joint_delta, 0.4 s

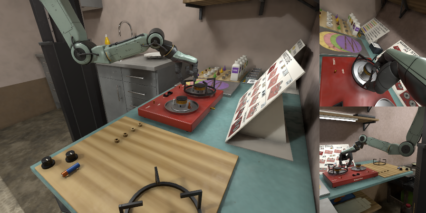R joints -67 14 91 16 -61 -20, 255 599 131, -1 17 -98, 9 98 17, 25, tips 19 26 148, 19 86 150, 8 54 76, -13 51 67. Torso joints 755. Base. Camera 1005 258 373, -88 21 -43, 26 97 -4

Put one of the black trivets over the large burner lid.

R505495486518525489485t502519496i502482496m500500500r500500500 B500500500
